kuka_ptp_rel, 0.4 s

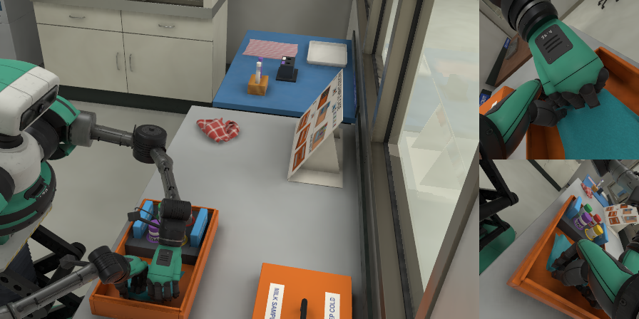R joints 78 69 -71 121 105 -62 -46, 417 -145 36, 4 0 -100, 0 100 0, 0, tips 14 36 126, 23 50 126, 3 52 126, -13 47 121, -28 49 109. L joints 92 11 -84 78 97 -59 -28, 498 -143 36, -3 0 -100, 0 100 0, 0, tips 18 -40 124, 21 -55 125, 4 -51 125, -13 -48 122, -28 -50 109. Torso joints 179. Base. Camera 796 -956 1014, -11 83 -55, 99 17 4

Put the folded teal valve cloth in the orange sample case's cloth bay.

R: GRIP(15.6)
R: SET_thumb({thumb_x -1.8, thumb_y -28.6, thumb_z 7.1})
R: SET_index({index_x 1.6, index_y 26.8, index_z 4.9})
R: SET_middle({middle_x -1.1, middle_y 18.9, middle_z 2.9})
R: SET_ring({ring_x 0.0, ring_y 16.7, ring_z 1.5})
R: SET_little({little_x 0.2, little_y 15.1, little_z 0.6})
L: PTP_REL {A1 0.01, A2 0.02, A3 0.00, A4 0.05, A5 -0.01, A6 0.01, A7 0.03}
L: GRIP(16.7)
L: SET_thumb({thumb_x -2.5, thumb_y 26.9, thumb_z 7.0})
L: SET_index({index_x 1.0, index_y -19.0, index_z 3.8})
L: SET_middle({middle_x -0.8, middle_y -16.5, middle_z 2.5})
L: SET_ring({ring_x 0.0, ring_y -14.4, ring_z -0.1})
L: SET_little({little_x 0.2, little_y -16.1, little_z 0.1})
